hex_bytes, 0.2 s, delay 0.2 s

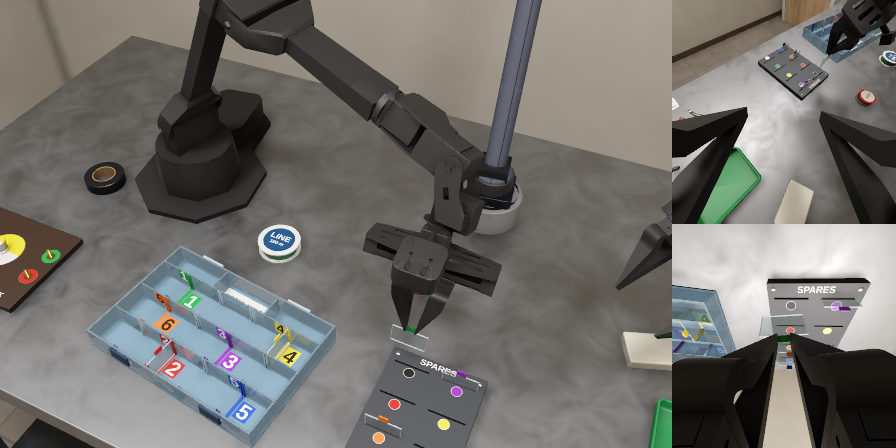R 80 629 471, -21 92 -33, 91 7 -40, 11. L 319 555 436, -73 64 -23, -30 0 95, 66. Camera 728, -1 70 71, 100 1 0

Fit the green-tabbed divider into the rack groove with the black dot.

81581A83E7F57F7807E77800800800800800800000
